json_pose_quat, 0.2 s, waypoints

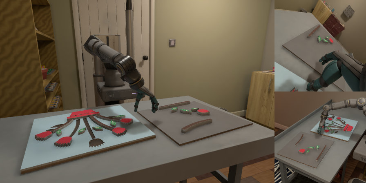R 541 34 66, -1 -13 -99, 7 99 -13, 69, tips 13 -1 105, 18 80 106, 3 80 106. Base. Camera 1211 -233 329, -92 32 -24, 33 94 -2
{"arm": {"position": [0.541, 0.034, 0.066], "rotation": [0.003, -0.037, -0.997, 0.064], "gripper": 0.069, "thumb": [0.013, -0.001, 0.105], "index": [0.018, 0.080, 0.106], "middle": [0.003, 0.080, 0.106]}, "base": [0.000, 0.000, 0.000]}

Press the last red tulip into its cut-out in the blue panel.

{"arm": {"position": [0.546, 0.107, 0.068], "rotation": [0.002, -0.042, -0.998, 0.047], "index": [0.018, 0.080, 0.105]}}
